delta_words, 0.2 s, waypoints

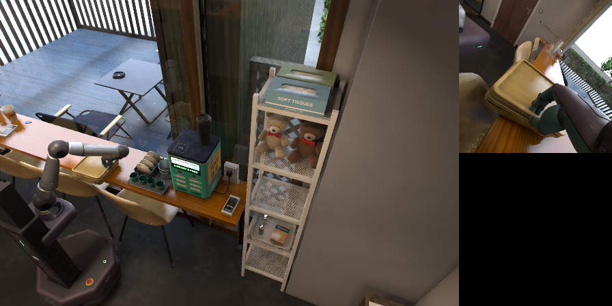R -798 1406 1367, -19 98 7, -91 -21 35, 4, tips 14 37 124, 23 56 125, 5 56 125, -10 43 56, -22 42 51. Base. Camera 1474, 0 68 73, 100 0 0

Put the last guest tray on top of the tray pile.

R left 1 close 4t501515495i499492497m500492496r500499500l500500500
